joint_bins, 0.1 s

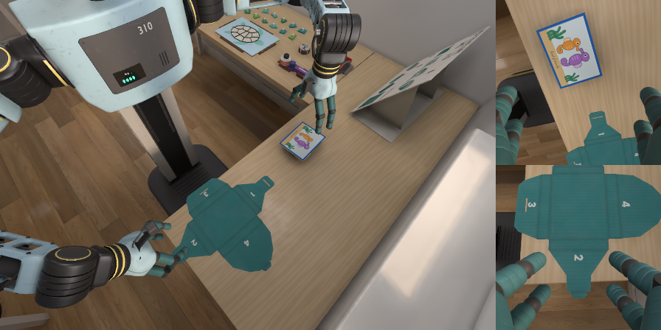R joints 72 67 -82 103 109 -65 28, 461 -205 126, 0 53 -85, 100 0 0, 58, tips 19 -38 130, 19 37 131, -19 37 131, -19 -37 131. L joints 93 68 -86 110 -86 96 28, 442 298 216, 0 0 -100, 97 -25 0, 112, tips 19 66 131, 19 -66 131, -19 -66 131, -19 66 131. Torso joints 665. Base. Camera 658 -131 694, -37 33 -87, 66 75 0

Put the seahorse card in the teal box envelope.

128 128 128 128 128 128 128 158 128 128 128 128 128 128 128 128 128 128 128 128 119 131 124 127 122 118 138 255 128 128 128 128 128 128 128 128 128 128 128 128 128 128 128 128
